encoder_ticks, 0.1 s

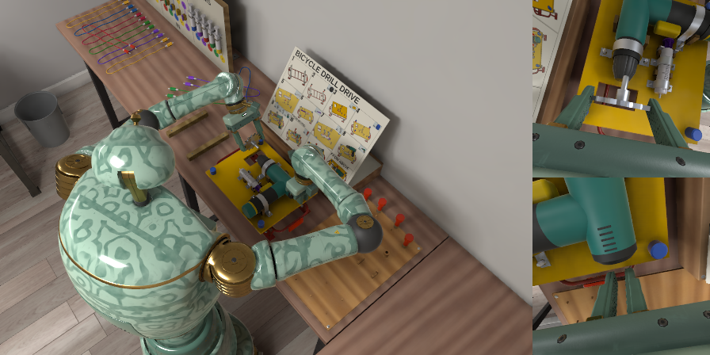R joints 96 47 -101 108 116 -95 19, 454 -216 110, 0 0 -100, 94 -34 0, 12. L joints 72 14 -54 67 122 -112 -27, 539 26 149, -17 -50 -85, -94 33 0, 70. Torso joints 363. Base. Camera -256 -516 1349, 48 29 -83, 52 -85 0
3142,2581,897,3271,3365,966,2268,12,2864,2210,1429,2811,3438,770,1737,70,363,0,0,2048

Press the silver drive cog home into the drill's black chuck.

3135,2556,897,3254,3359,972,2274,12,2832,2201,1432,2790,3399,794,1690,60,363,0,0,2048
